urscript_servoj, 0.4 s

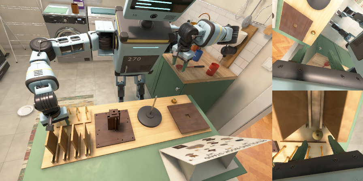R joints 109 78 -101 91 89 -75 -1, 449 -529 73, 0 0 -100, 26 -97 0, 64. L joints 144 35 -90 121 125 -104 17, 331 154 344, -8 19 -98, -94 -34 1, 65. Torso joints 438. Base. Camera 880 -308 749, -66 27 -70, 25 96 13
servoj([1.9054, 1.3554, -1.7632, 1.5935, 1.5471, -1.3095, -0.0183]) # right
rq_move(106) # right
servoj([2.5078, 0.6113, -1.5665, 2.1136, 2.1732, -1.8085, 0.3025]) # left
rq_move(105) # left
set_torso([0.438])
set_base([0.000, 0.000, 0.0000])

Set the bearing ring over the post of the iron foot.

servoj([1.9097, 1.3585, -1.7606, 1.5970, 1.5470, -1.3134, -0.0176]) # right
servoj([2.5303, 0.5657, -1.6169, 2.1366, 2.1144, -1.8001, 0.0304]) # left
set_torso([0.436])
